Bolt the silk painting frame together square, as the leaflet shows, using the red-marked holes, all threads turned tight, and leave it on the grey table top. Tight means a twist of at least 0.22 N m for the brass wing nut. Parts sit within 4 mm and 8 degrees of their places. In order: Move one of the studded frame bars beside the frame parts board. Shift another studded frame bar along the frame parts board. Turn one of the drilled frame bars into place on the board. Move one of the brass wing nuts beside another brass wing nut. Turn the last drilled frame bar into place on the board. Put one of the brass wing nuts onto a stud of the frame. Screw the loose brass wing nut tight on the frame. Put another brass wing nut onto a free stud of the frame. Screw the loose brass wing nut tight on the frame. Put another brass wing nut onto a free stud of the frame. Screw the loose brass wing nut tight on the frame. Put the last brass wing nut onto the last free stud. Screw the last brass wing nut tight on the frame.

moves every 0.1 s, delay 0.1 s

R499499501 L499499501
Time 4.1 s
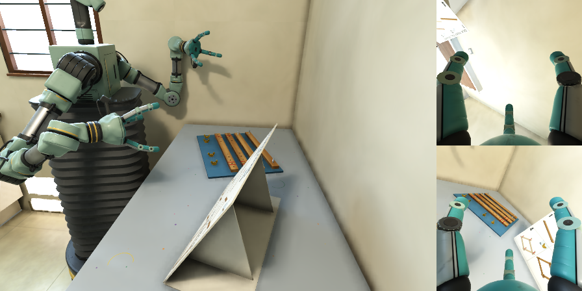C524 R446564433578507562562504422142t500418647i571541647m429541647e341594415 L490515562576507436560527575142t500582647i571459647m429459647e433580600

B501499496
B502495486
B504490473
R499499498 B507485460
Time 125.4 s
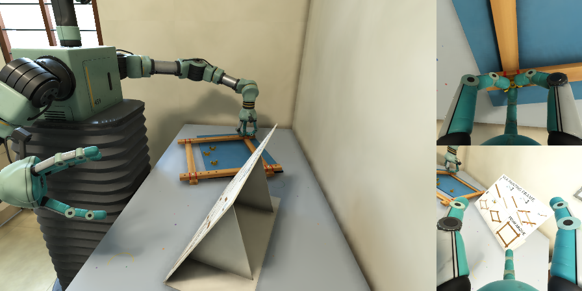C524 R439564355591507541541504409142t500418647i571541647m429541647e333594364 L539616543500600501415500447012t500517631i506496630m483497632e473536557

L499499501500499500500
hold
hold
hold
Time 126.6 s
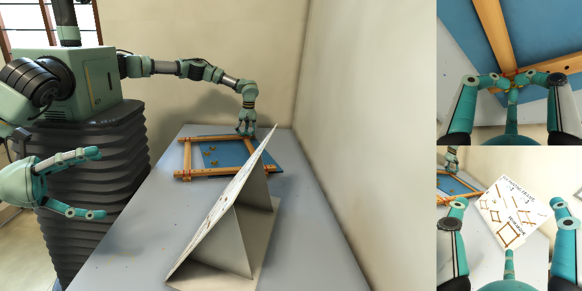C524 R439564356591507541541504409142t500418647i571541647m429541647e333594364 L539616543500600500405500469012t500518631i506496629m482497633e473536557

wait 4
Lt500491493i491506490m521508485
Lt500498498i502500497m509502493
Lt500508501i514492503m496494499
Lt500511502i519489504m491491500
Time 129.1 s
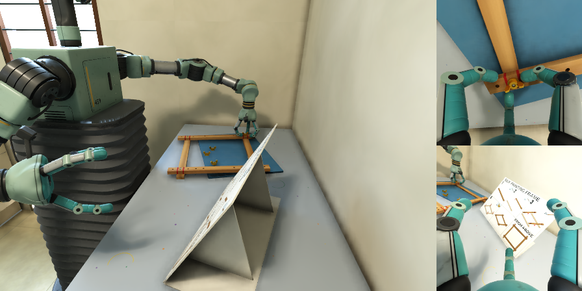C524 R441564359589506546543522413137t500423647i566538647m434538647e334594363 L539617543500600499404500472042t500529632i525485632m475485632e473536557

R521496536536487519500t500503500i497498500m503498500
R522495539536486522500t500503500i497498500m503498500
R522493541535485524500t500503500i497498500m503498500
R522492543533484526500t500503500i497498500m503498500
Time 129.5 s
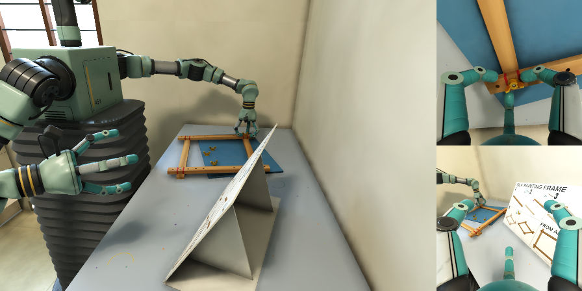C524 R448563372580503560545563437128t500427647i562536647m438536647e341595357 L539617543500600499404500472042t500529632i525485632m475485632e473536557

R522491545530483527500t500503500i497498500m503498500
R522490547528482529500t500503500i497498500m503498500
R522490549525481531500t500503500i497498500m503498500
R521490550522481533500t500503500i497498500m503498500
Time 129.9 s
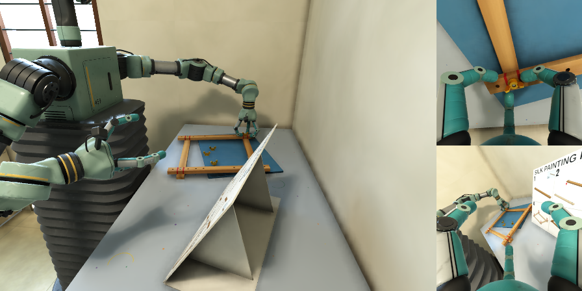C524 R456561387565502576529592472120t500431647i559534647m441534647e353593347 L539617543500600499404500472042t500529632i525485632m475485632e473536557

R520490551519481535500t500503500i497498500m503498500
R518491551515482537500t500503500i497498500m503498500
R517492551511482539500t500503500i497498500m503498500
R515494550506484541500t500503500i497498500m504498500e576474482
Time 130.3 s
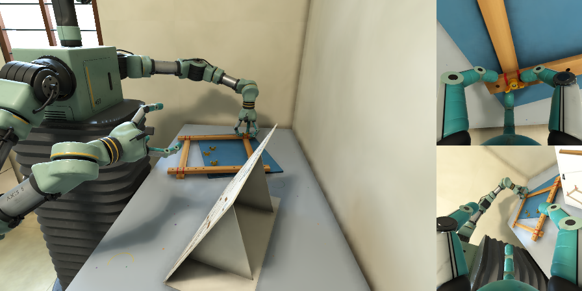C524 R462558404545507589493600496112t500435647i555531647m445531647e372587337 L539617543500600499404500472042t500529632i525485632m475485632e473536557

R514497549501485542500t500503500i496499500
R512500548496488542500t500503500i496498500m504498500
R511504546492491542500t500503500i496498500m504498500
R509507545487495542500t500503500i497498500
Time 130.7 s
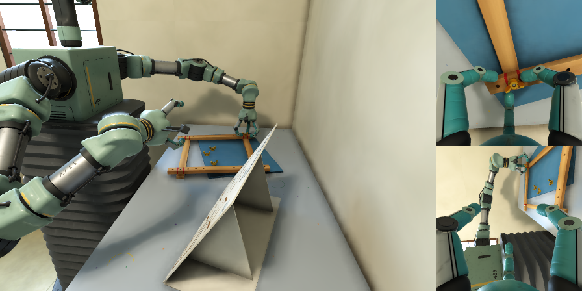C524 R467559423520524595444582491103t500439647i551529647m449529647e403577332 L539617543500600499404500472042t500529632i525485632m475485632e473536557

R507511542482499541500t500503500i496498500m504498500
R507516540478503538500t500503500i496498500m504498500
R507521538475508536500t500504500i496498500m504498500
R508526536473514532500t500504500i496498500m504498500e563479533
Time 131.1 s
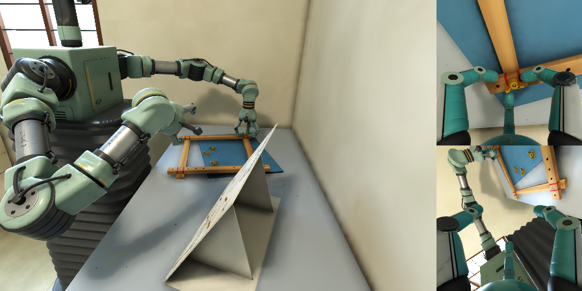C524 R469565436504550587414546478094t500443647i547527647m454527647e426569339 L539617543500600499404500472042t500529632i525485632m475485632e473536557

R508530534471519528500t500504500i496498500m504498500
R509535532471523524500t500503500i496498500m504498500
R511539530471527519500t500503500i496497500m504498500 Lt500500501
R513543528471531515500t500503500i496497500m504498500
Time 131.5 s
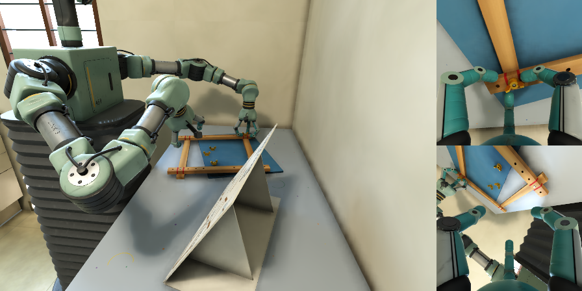C524 R472575445502573568402515487086t500447647i543525647m457525647e440564348 L539617543500600499404500472042t500529632i525485632m475485632e473536557

R515546526472534510500t500504500i496497500m504497500
R516549524474536505500t500504500i496498500m504497500
R517551523476537500500t500505500i495498500m504497500
R517547520479536497500t500505500i495498500m505498500e529488550
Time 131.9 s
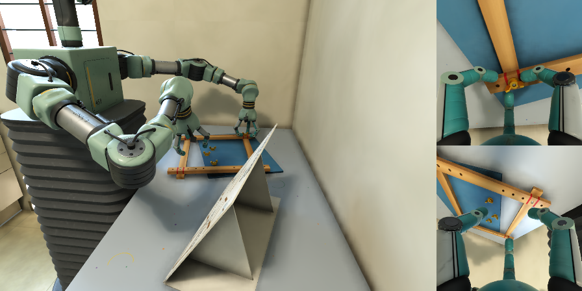C524 R478592453513591539403504523076t500451647i538522647m462522647e454560363 L539617543500600499404499472042t500529633i525485632m475485632e473536557

R515540516483531495500t500505500i495497500m505498500e525482544
R512528510489523494500t500505500i495497500m505497500e519480533
R506516504494513496500t500505500i495497500m505497500e510489518
Rt500505500i495497500m505497500
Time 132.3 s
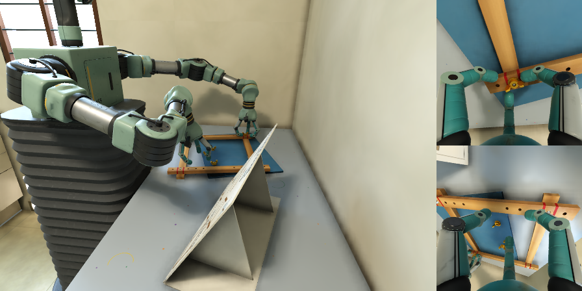C524 R483605458526595515416515551063t500457647i533519647m467519647e463556378 L539617544500600499404499472042t500529633i525485632m475485632e473535557

Rt500506500i495497500m505497500
Rt500506500i495497500m505497500
Rt500506500i495497500m505497500
Rt500506500i495497500m505497500
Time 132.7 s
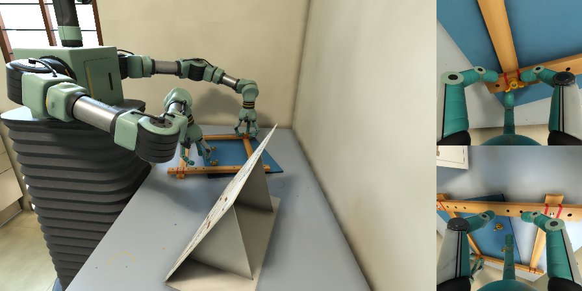C524 R484606458528595513417516554050t500464647i527516647m473516647e464555380 L539617543500600499404499472042t500529633i525485632m475485632e473536557

Rt500506500i495497500m505497500
Rt500506500i495497500m505497500
Rt500506500i495497500m505497500
Rt500506500i495497500m505497500
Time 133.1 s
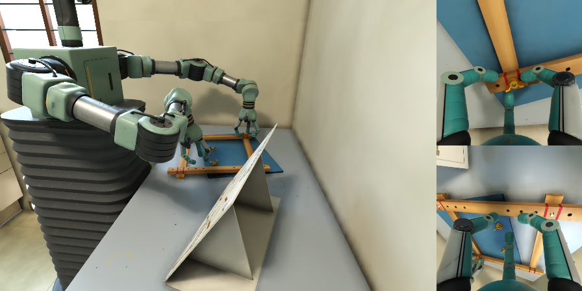C524 R484606458528595513417516554036t500472647i521513647m478513647e464555380 L539617543500600499404499472042t500529633i525485632m475485632e473536557

Rt500506500i495497500m505497500
Rt500506500i495497500m505497500
Rt500506500i495497500m505497500
Rt500506500i495497500m505497500
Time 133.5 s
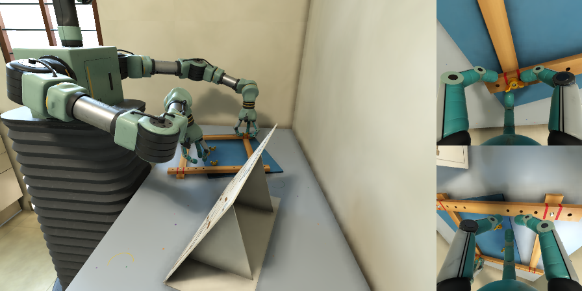C524 R484606458528595514417516554023t500479647i516509647m484509647e464555380 L539617543500600499404499472042t500529633i525485632m475485632e473536557

R498498498t500506499i495497499m506497499
Rt500506499i495497499m506497499
Rt500505500i495497500m505497500
Rt500504500i496497500m504497500
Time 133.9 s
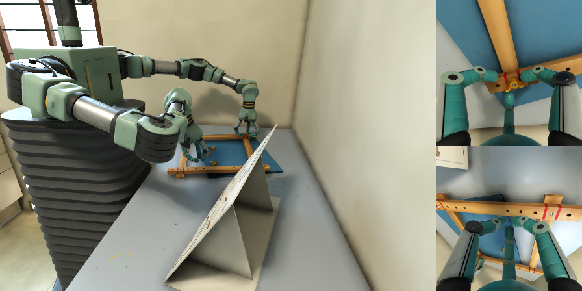C524 R483606458528595514417516554009t500486646i510506647m490506647e464555380 L539617543500600499404499472042t500529633i525485632m475485632e473536557

Rt500504500i496497500m504497500
Rt500505500i495497500m505497500
R499500500
R501506500t500505500e500500500
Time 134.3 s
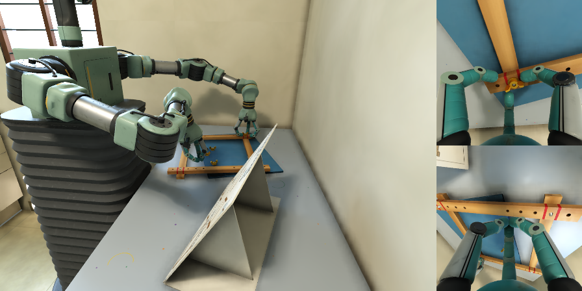C524 R483606458528595514417516554000t500491647i507504648m493503648e464555380 L539617543500600499404499472042t500529633i525485632m475485632e473536557

R503512500t500503499i494497497m506497497e501497501
R504517499t500505497i492496495m508496495e501496501
R504517499499501499500i493496496m507496496e502496503
R503513499t500505498i493496496m507496496e501499502
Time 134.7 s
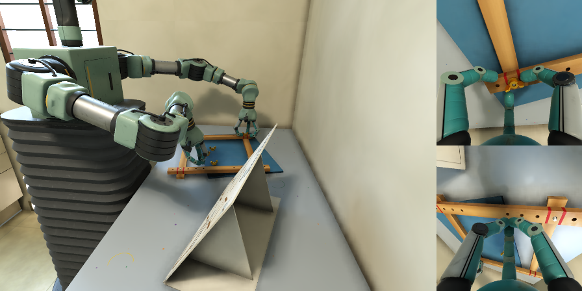C524 R485610458528595513417517554000t500492647i506503648m494503648e464554380 L539617543500600499404499472042t500529633i525485632m475485632e473536557

R501506499500500500500t500505498e500501501
hold
hold
R499499499
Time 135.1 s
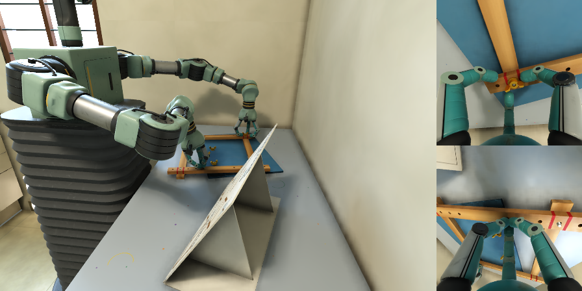C524 R485613458528595513417517554000t500492647i506503648m494503648e464553380 L539617543500600499404499472042t500529632i525485632m475485632e473536557

hold
R499500500i494496496m506496496
R499501500 Lt500501501
R499503499
R499503499
R499504499
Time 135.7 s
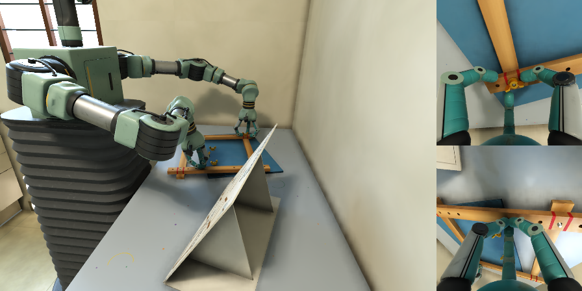C524 R485613458528595513417517554000t500492647i506503648m494503648e464554380 L539617543500600499404499472042t500529633i525485632m475485632e473536557

R499504499
Ri495497497
Rt500504497m506497496
R499502499
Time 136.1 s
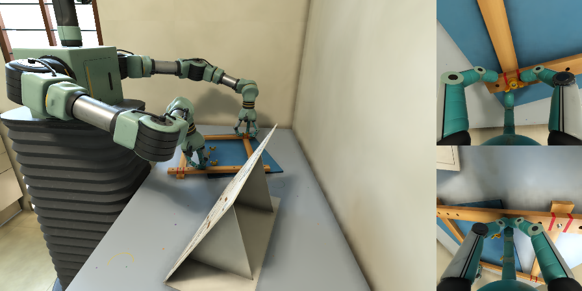C524 R485614458528595513417517554000t500492647i505502647m493503648e464554380 L539617543500600499404500472042t500529633i525485632m475485632e473536557

Rt500504498
Rt500504498
Ri496498498m505497497
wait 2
L496498501501493499500
L494497502502483499500
R499502499t500503498 L494497503502465500500
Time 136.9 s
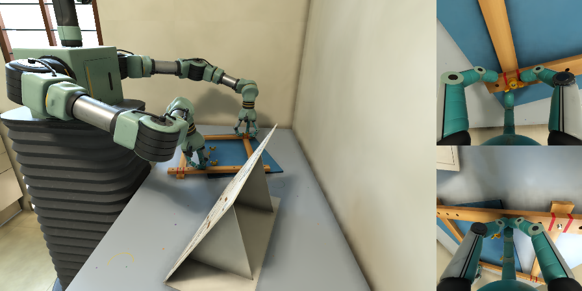C524 R485614458528595513417517554000t500491647i505502646m493502647e464554380 L539616544500600500406500465042t500529633i526485633m475485632e472535558

Ri496499498m505497497 L496497502501449500500
L497497501500438500500t500500499
R499502499i497498498m505497497 L498498501500434500500i497498499
R499502499 L498498502500432500500
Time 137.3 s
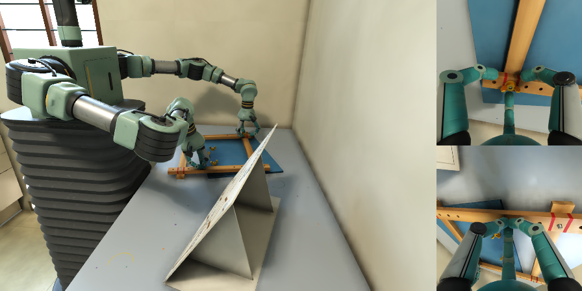C524 R485614458528595513417517554000t500491646i505503646m492502647e464554380 L538616544500600500436500423043t500530633i528488633m475485632e472535559

R499503499 L498498501500432500500i496497500
L498498500500432499500i497496500
Rm505498497 L498498499500432500500i500499500
L498498498500432500500i501500500
